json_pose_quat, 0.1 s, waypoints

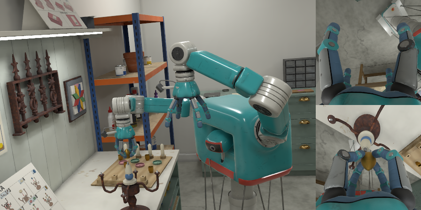R 478 -135 276, 0 0 -100, -72 -69 0, 24, tips 0 -18 122, 19 0 122, 0 19 122, -19 0 122. L 385 275 490, 0 0 -100, 0 -100 0, 126, tips 0 73 123, 73 0 123, 0 -73 123, -73 0 123. Base. Camera 891 1271 774, -37 -91 -20, -91 39 -9
{"right": {"position": [0.478, -0.135, 0.276], "rotation": [0.000, 0.920, -0.392, 0.000], "gripper": 0.024, "thumb": [0.000, -0.018, 0.122], "index": [0.019, 0.000, 0.122], "middle": [0.000, 0.019, 0.122], "ring": [-0.019, 0.000, 0.122]}, "left": {"position": [0.385, 0.275, 0.490], "rotation": [0.000, 1.000, 0.000, 0.000], "gripper": 0.126, "thumb": [0.000, 0.073, 0.123], "index": [0.073, 0.000, 0.123], "middle": [0.000, -0.073, 0.123], "ring": [-0.073, 0.000, 0.123]}, "base": [0.000, 0.000, 0.000]}

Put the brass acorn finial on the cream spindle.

{"right": {"position": [0.482, -0.127, 0.271], "rotation": [0.000, 0.926, -0.376, 0.000], "gripper": 0.009, "thumb": [0.000, -0.004, 0.115], "index": [-0.001, 0.000, 0.111], "middle": [0.000, -0.001, 0.111], "ring": [0.001, 0.000, 0.111]}, "left": {"position": [0.384, 0.274, 0.490]}, "base": [0.000, 0.000, -0.001]}
